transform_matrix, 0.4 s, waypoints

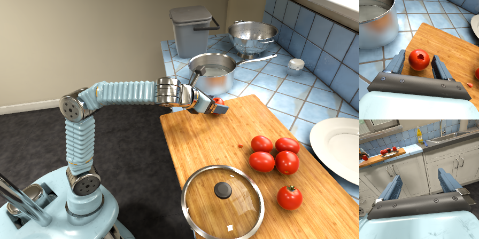R 327 -275 943, 80 59 -7, 59 -81 -4, 94. L 436 615 963, 29 77 -57, 94 -35 0, 69. Camera 701 100 1430, -48 55 -68, 80 60 -6
right matrix: 0.083 0.591 0.802 0.327 0.006 -0.805 0.593 -0.275 0.997 -0.044 -0.070 0.943; gripper: 0.094
left matrix: 0.200 0.937 0.287 0.436 0.538 -0.350 0.767 0.615 0.819 0.001 -0.574 0.963; gripper: 0.069

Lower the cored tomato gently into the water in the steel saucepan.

left matrix: 0.198 0.938 0.286 0.437 0.538 -0.347 0.768 0.619 0.819 0.002 -0.574 0.959; gripper: 0.063
